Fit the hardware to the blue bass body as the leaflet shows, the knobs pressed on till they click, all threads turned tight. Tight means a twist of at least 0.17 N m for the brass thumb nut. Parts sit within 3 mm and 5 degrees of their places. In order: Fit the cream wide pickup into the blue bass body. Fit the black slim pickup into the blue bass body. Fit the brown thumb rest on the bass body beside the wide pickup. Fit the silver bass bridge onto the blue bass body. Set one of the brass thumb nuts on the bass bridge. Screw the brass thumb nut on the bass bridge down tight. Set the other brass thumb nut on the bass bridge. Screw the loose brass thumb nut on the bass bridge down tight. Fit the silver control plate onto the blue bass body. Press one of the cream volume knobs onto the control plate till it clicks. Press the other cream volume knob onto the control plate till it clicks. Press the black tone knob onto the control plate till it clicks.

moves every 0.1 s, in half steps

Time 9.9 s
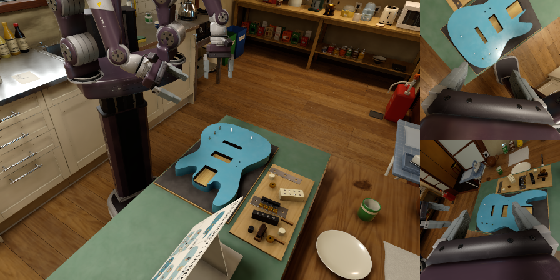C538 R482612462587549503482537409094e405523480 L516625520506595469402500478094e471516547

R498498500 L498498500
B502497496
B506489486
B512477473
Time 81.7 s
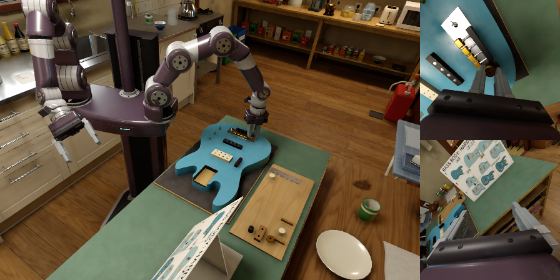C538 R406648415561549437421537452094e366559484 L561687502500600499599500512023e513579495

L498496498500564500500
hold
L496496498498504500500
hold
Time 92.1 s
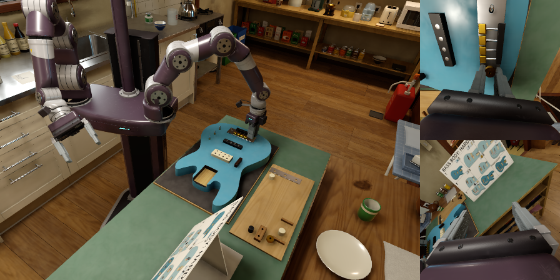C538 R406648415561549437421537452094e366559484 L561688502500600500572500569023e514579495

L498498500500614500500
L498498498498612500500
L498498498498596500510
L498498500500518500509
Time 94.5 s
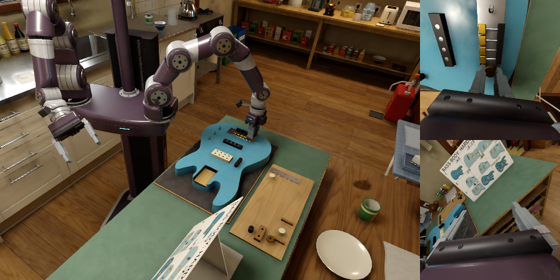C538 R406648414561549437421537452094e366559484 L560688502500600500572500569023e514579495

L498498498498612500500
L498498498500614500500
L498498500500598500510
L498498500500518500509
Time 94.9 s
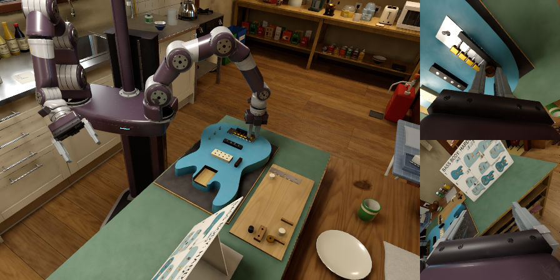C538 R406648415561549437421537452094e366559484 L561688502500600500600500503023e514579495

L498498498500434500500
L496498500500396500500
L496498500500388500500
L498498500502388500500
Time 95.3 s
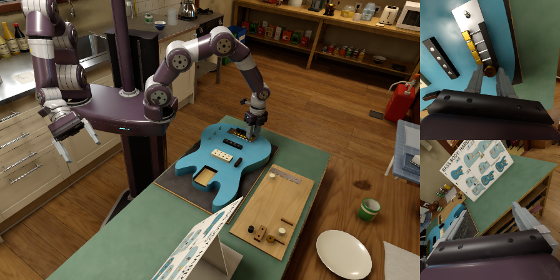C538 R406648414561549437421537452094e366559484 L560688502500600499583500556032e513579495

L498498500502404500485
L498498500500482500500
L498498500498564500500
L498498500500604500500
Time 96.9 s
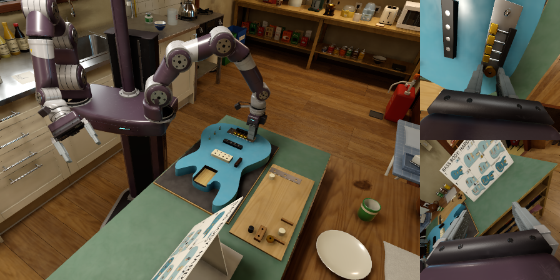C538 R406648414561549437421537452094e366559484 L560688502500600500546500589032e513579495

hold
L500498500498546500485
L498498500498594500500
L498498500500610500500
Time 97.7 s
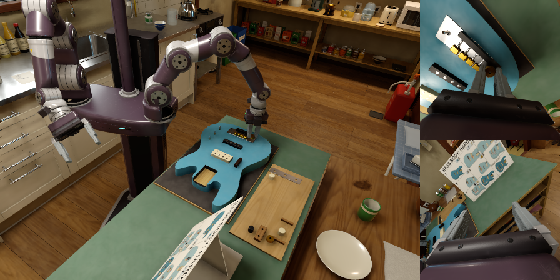C538 R406648414561549437421537452094e366559484 L561688502500600499600500496023e514579495

L498498500500436500500
L498498500502396500500
L498498500502388500500
L498498500502388500500
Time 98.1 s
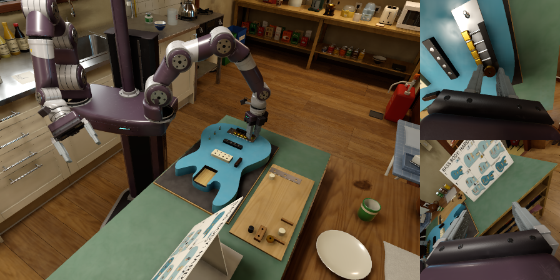C538 R406648414561549437421537452094e366559484 L561688502500600500583500556032e514579495

L498498500500402500485
L498498500500480500500
L498498500500564500500
L498498500498606500500
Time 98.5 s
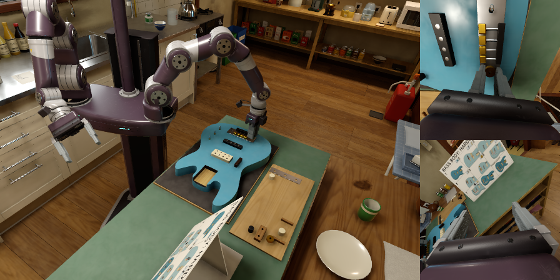C538 R406648414561549437421537452094e366559484 L561688502500600500572500569023e514579495

L498498500498612498500
L498498500500612498500
L498498500500596500510
L498498500500520500509
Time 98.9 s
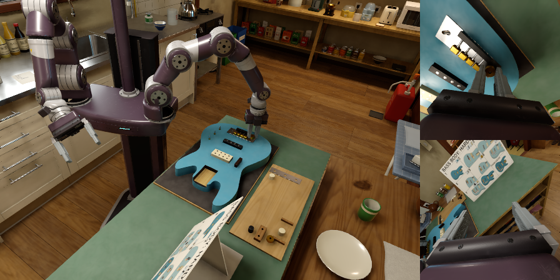C538 R406648414561549437421537452094e366559484 L560688502500600499600500496028e514579495

L498498500500436498500
L498498500502396500500
L498498500502388500500
L498498500502388500500
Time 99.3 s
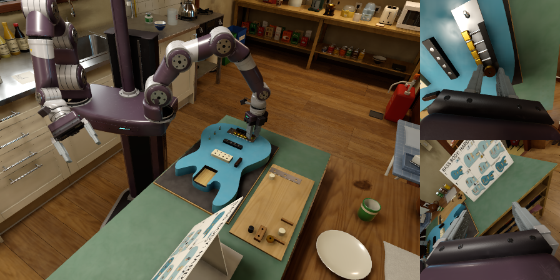C538 R406648415561549437421537452094e366559484 L561688502500600500583500556032e513579495

L498498500500402500485
L498496500500480500500
L498498500498564500500
L498498500498604500500
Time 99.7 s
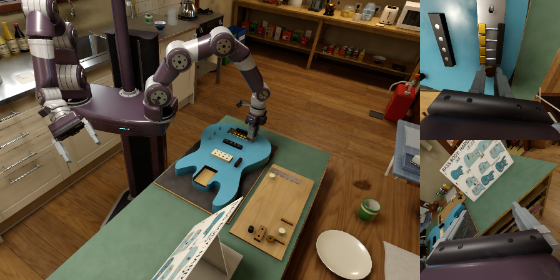C538 R406648414561549437421537452094e366559484 L561688502500600499572500569023e513579495

L498496500500612500500
L498496500500614500500
L498496500500598498510
L498496500500518498509
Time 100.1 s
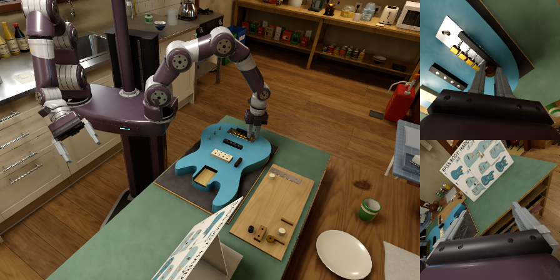C538 R406648414561549437421537452094e366559484 L561688502500600500600500496033e513579495

L496498500500434500500
L498498500500396500500
L498498500500388500500
L498498500500388500500
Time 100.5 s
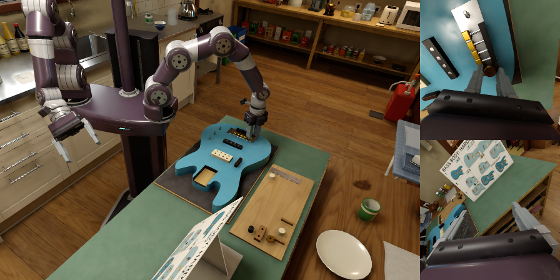C538 R406648414561549437421537452094e366559484 L560687502501600500583500556032e513579495

L498498500500404500485
L498498500500482500500
L498498500500564500500
L498498498500604500500
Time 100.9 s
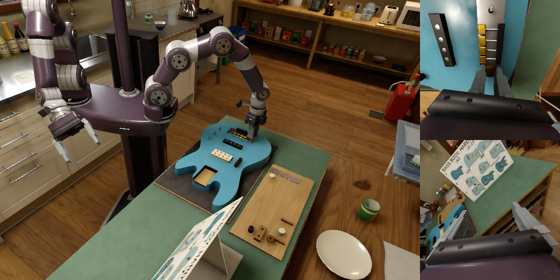C538 R406648414561549437421537452094e366559484 L560687502501600500573500569023e513579495

L498498498500612500500
L498498498500614500500
L498498498498598500510
L498498498500518500509
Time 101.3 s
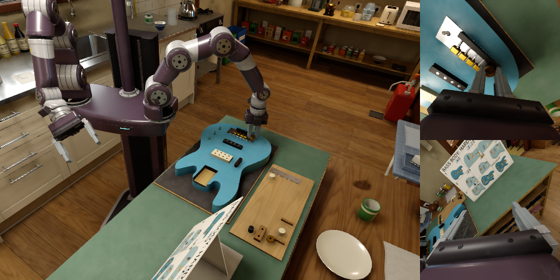C538 R406648415561549437421537452094e366559484 L561687502500600500600500503023e513579495

L498498500500434500500
L498498500500394500500
L498498500500388500500
L498498500502388500500
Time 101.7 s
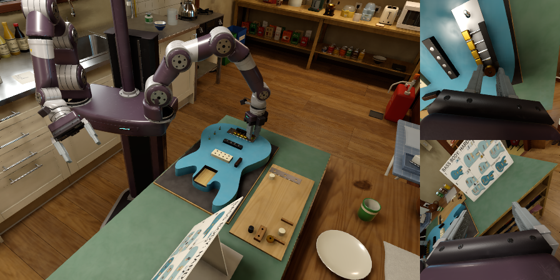C538 R406648414561549437421537452094e366559484 L561688502500600499588500547032e513579495

L498498500502404500485
L498498500500482500500
L498498500498564500500
L498498500498604500500
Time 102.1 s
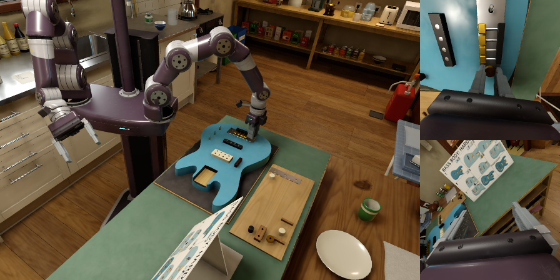C538 R406648414561549437421537452094e366559484 L561688502500600500573500569023e513579495

L498498500500612500500
L498498500500612500500
L498498500500596500510
L498498500500520500509
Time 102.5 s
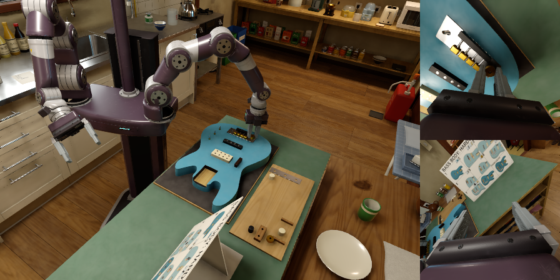C538 R406648414561549437421537452094e366559484 L561688502500600500600500504023e514579495

L498498500500436500500
L498498500500394498500
L498498500500388500500
L498498500500388500500
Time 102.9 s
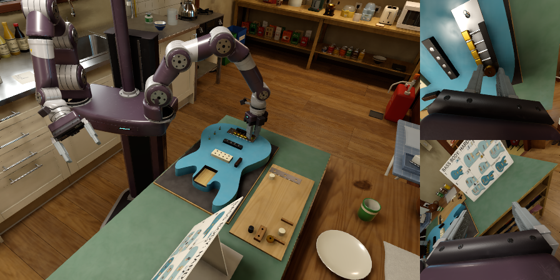C538 R406648414561549437421537452094e366559484 L560688502500600499583500556032e513579495

L498498500502404500485
L498498500500480500500
L498498500500564500500
L498498500500604500500
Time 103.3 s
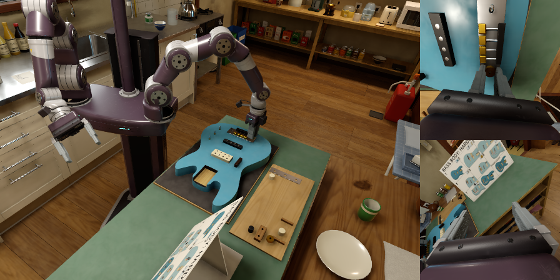C538 R406648414561549437421537452094e366559484 L561688502501600500565500576023e513579495

L498498500498612500500
L498498500498612500500
L498498500500598500510
L498498500500520500509
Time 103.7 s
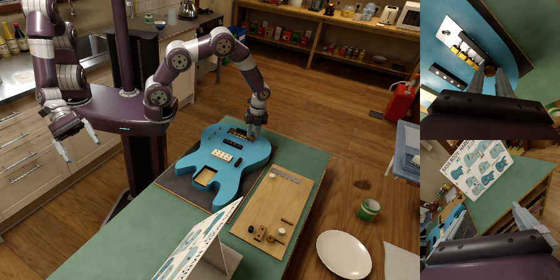C538 R406648415561549437421537452094e366559484 L561688502500600499600500504028e514580495

L498498500500436500500
L498498500502396500500
L498498500502388500500
L498498500502388500500
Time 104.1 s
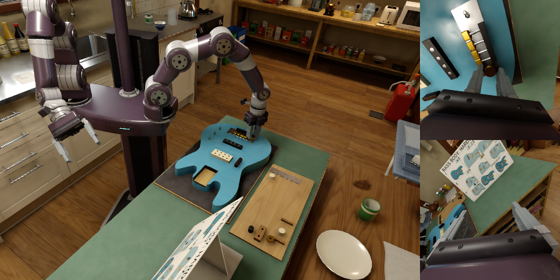C538 R406648415561549437421537452094e366559484 L561688502500600500583500555032e513579495

L498498500500394500500
L498498500500434500500
L498498500500476500500
hold
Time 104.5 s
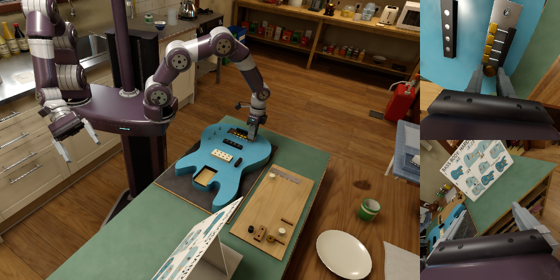C538 R406648414561549437421537452094e366559484 L561688502500600500546500589032e513579495

hold
L498496500500548500485
L496496500500594500500
L498498500498610498500
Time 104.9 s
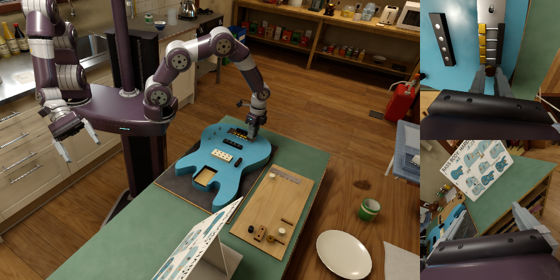C538 R406648414561549437421537452094e366559484 L561687502500600500573500569023e513579495

L498498500498612498500
L498498500500612500500
L498498500500596500509
L498498500500520500500
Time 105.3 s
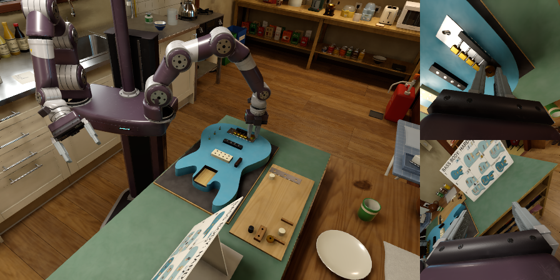C538 R406648414561549437421537452094e366559484 L561688502500600499600500504023e513579495

L498498500502436500500
L498498500502396500500
L498498500500388498500
L498498500500388500500
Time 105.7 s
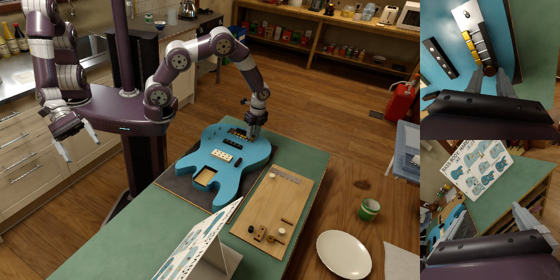C538 R406648414561549437421537452094e366559484 L561688502500600500589500547032e513579495

L498498500500402500485
L498498500500480500500
L498498500500566500500
L498498500500606500500
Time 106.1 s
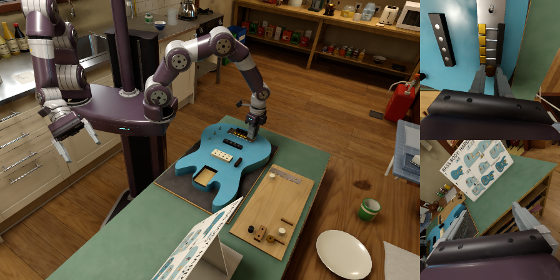C538 R406648414561549437421537452094e366559484 L560688502500600499573500569023e513579495

L498498500500612500500
L498498500500612500500
L498498500500596500510
L498498500500518500509
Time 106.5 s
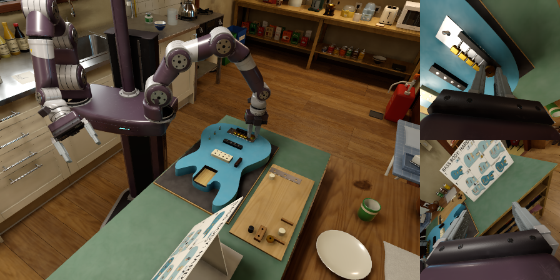C538 R406648414561549437421537452094e366559484 L561688502500600500600500496033e513579495

L498498500500434500500
L498498500500396500500
L498498500500388500500
L498498500500388500500
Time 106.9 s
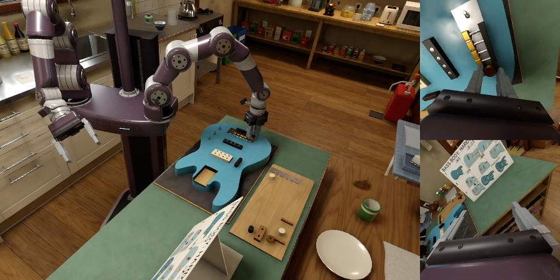C538 R406648414561549437421537452094e366559484 L561688502500600499583500556032e513579495

L498498500502402500485
L498498500500480500500
L498498500500564500500
L498498500500606500500
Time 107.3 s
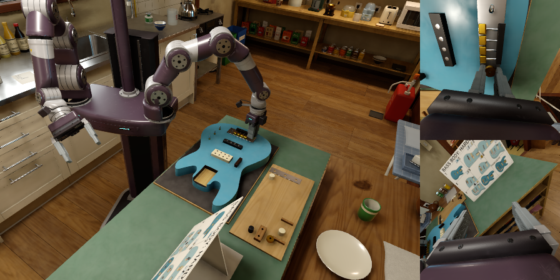C538 R406648414561549437421537452094e366559484 L560688502500600499565500576023e513579495

L498498500500614500500
L498498500498612500500
L498498500498596500510
L498498500500518498509
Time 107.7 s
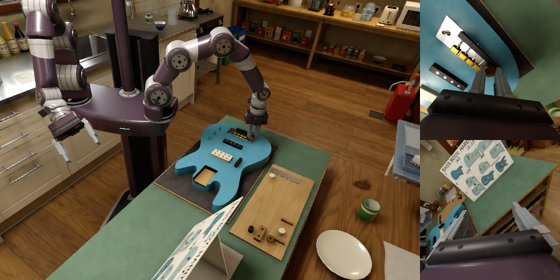C538 R406648414561549437421537452094e366559484 L561688502500600499600500504023e513580495

L498498500500436498500
L496498498500396500500
L498498500500388502500
L498498500502388500500
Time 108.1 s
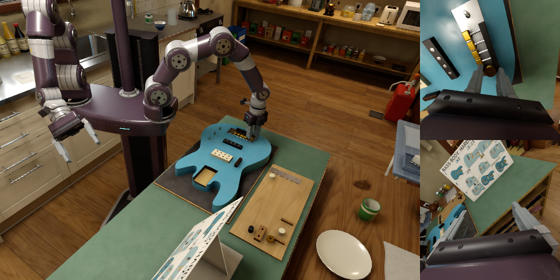C538 R406648414561549437421537452094e366559484 L560688502500600499583500555032e513579495

L498498500502402500485
L498498500500480500500
L498498500498564500500
L498498500498606500500
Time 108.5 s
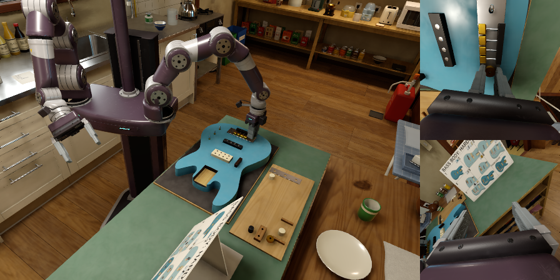C538 R406648414561549437421537452094e366559484 L560688502501600500565500576023e513579495

L498498500500612500500
L498498500500612500500
L498498500500598500510
L498498498500520500509
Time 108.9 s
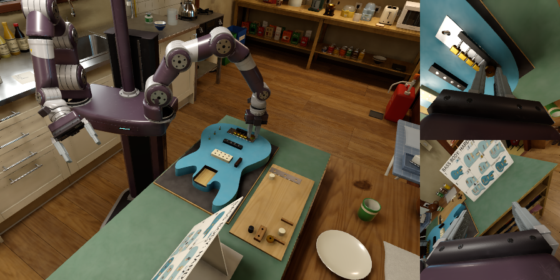C538 R406648414561549437421537452094e366559484 L561688502500600499600500504023e513579495

L498498498500436500500
L498498500500394500500
L498498502500388500500
L498498500502388500500
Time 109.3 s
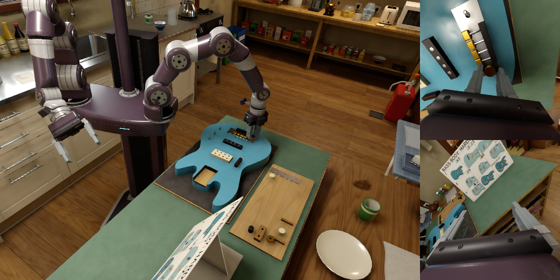C538 R406648414561549437421537452094e366559484 L561688502500600499583500556032e513579495

L498498500502404500485
L498496500500480500500
L498496500498564500500
L498496500498604500500
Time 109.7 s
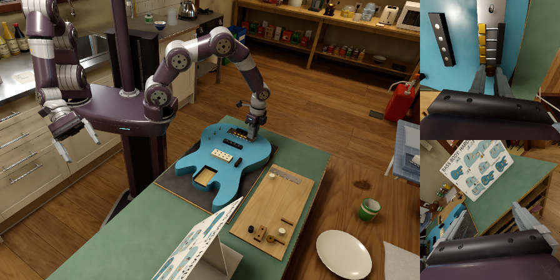C538 R406648414561549437421537452094e366559484 L561688502500600500573500569023e513579495

L498496500500612500500
L498496500500614500500
L498496500500602500510
L498498500500486500509
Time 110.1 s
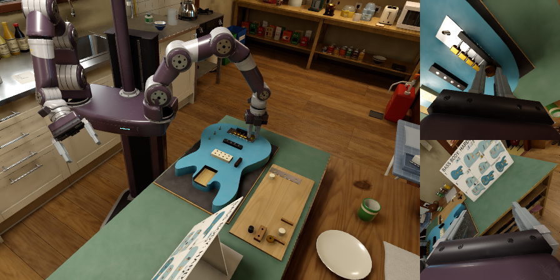C538 R406648414561549437421537452094e366559484 L561688502499600500600501495031e513580495

hold
hold
hold
hold
hold
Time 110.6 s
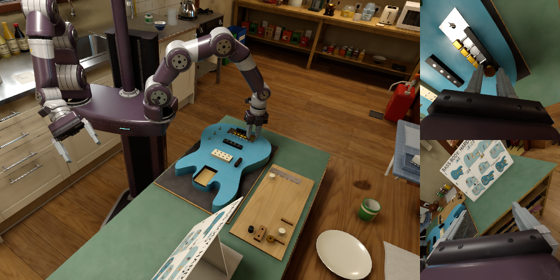C538 R406648414561549437421537452094e366559484 L561688502500600499598500519032e513580495

L498498500500494500500
L498498500500460500500
L498498500500422500500
L498498500502406500500
